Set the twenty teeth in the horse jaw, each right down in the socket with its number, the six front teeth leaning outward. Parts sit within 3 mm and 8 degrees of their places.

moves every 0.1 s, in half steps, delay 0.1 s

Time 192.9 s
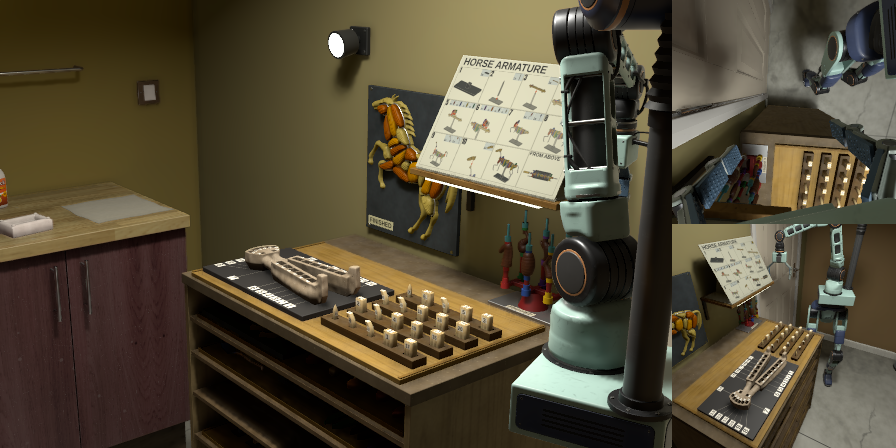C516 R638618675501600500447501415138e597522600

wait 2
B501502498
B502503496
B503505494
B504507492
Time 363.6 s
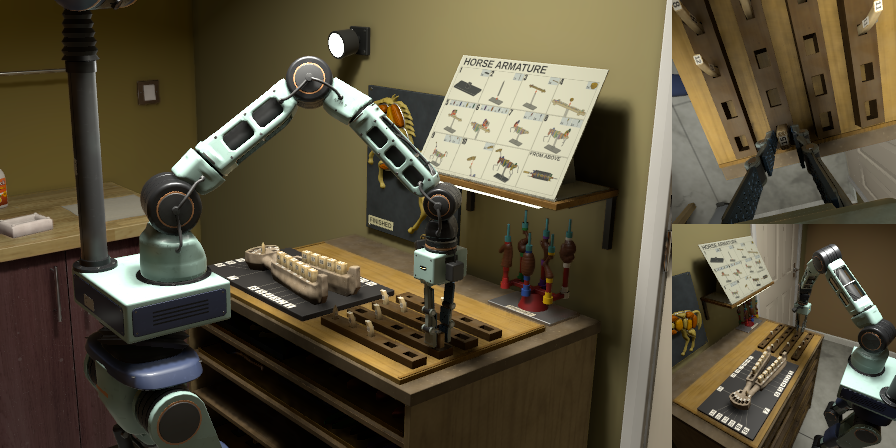C516 R554677671501600500578499562026e487551690

hold
hold
hold
hold
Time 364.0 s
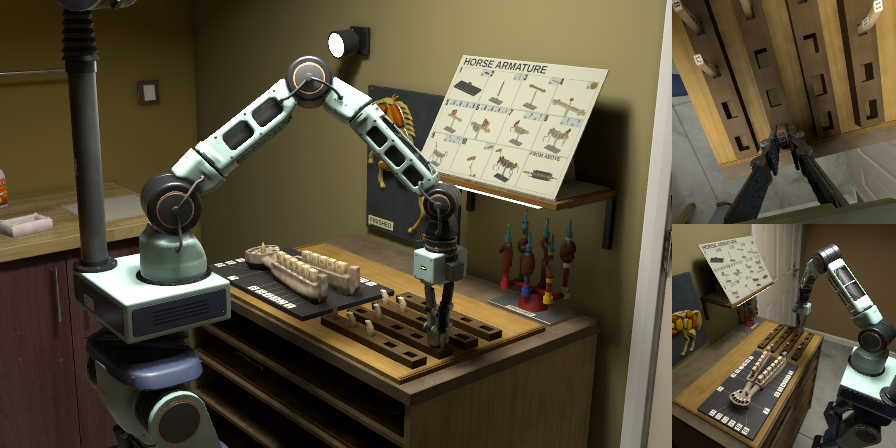C516 R554677671501600500578499562016e487551690

hold
R500496500
R500494500
R500490500
R500488500
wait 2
R500486500
R500484500
hold
R500482500
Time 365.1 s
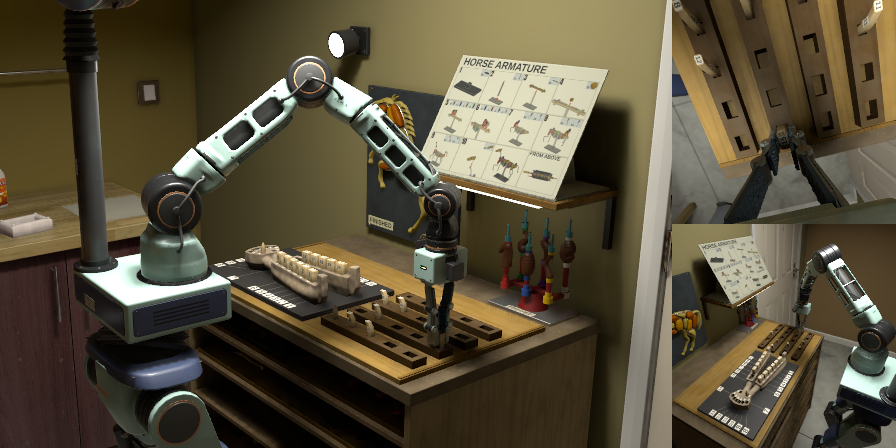C516 R554677671501600500578500562016e487551690

hold
hold
hold
hold
hold
R500482500
hold
hold
hold
hold
hold
R500482500
hold
hold
hold
hold
hold
hold
hold
R500482500
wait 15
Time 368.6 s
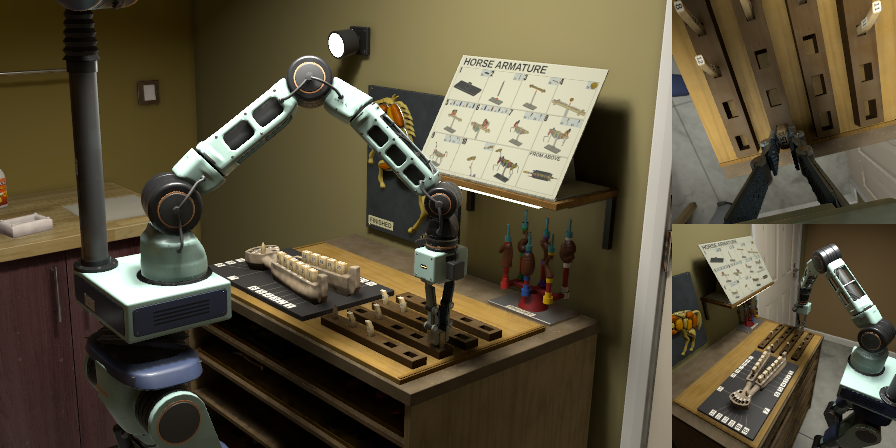C516 R554676672501600500578500562016e487551690

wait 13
R500484500
hold
hold
hold
hold
hold
hold
hold
hold
hold
hold
R498484499
hold
hold
hold
hold
hold
R500484500
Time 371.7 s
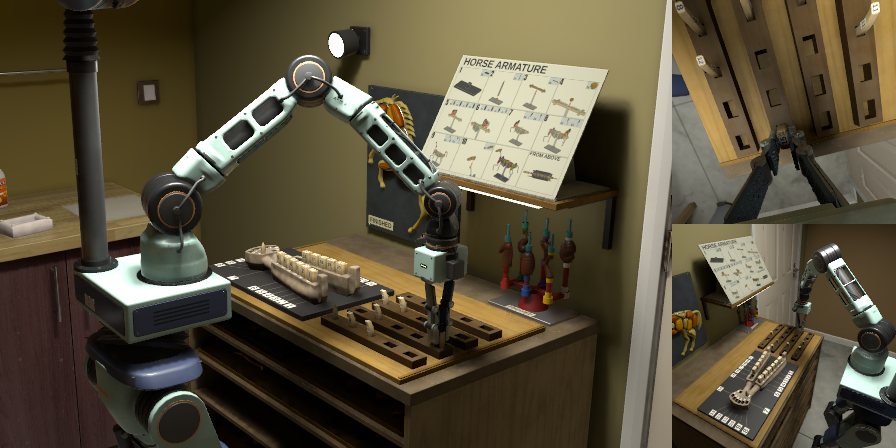C516 R554676672501600500578499562016e487551690

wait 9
R498484499
hold
hold
hold
hold
hold
hold
hold
hold
R500484500
hold
hold
hold
hold
hold
hold
hold
R498484499
hold
hold
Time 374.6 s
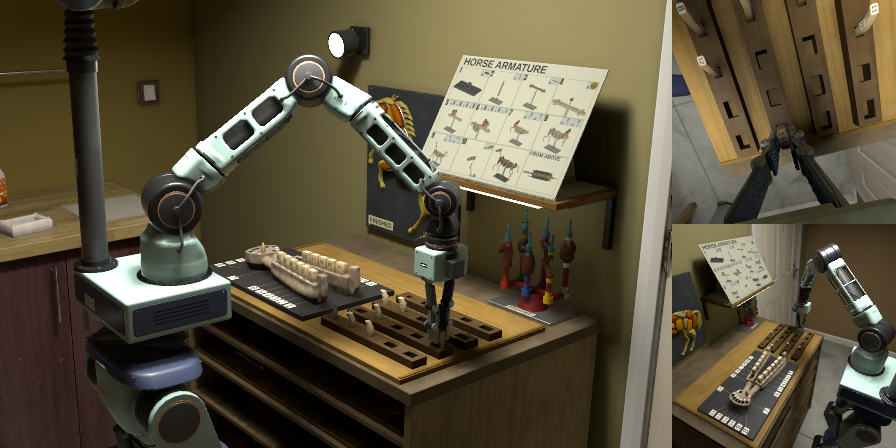C516 R554676672501600500578499562016e486551690

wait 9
R500484500
hold
hold
hold
hold
hold
hold
R498484499
hold
hold
hold
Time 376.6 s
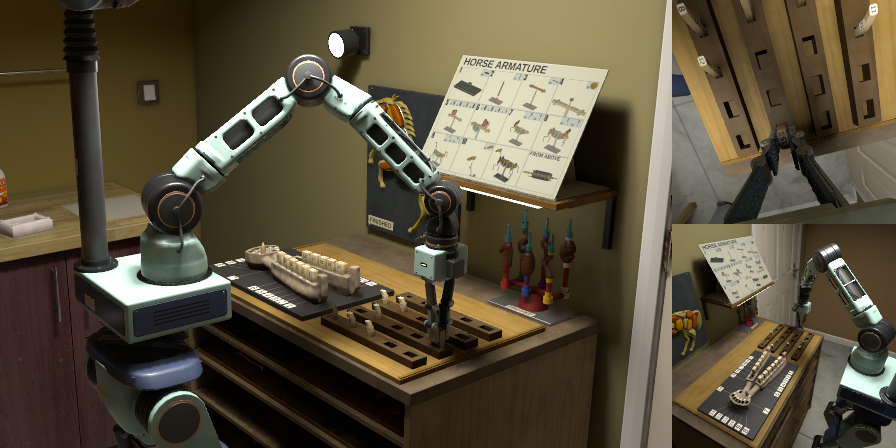C516 R554675672501600500578499562016e486550690

hold
hold
hold
hold
hold
hold
hold
hold
R498484499
hold
hold
hold
hold
hold
hold
hold
hold
hold
hold
R498484499
hold
hold
hold
hold
hold
hold
hold
hold
hold
hold
R498484499
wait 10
R500484500
hold
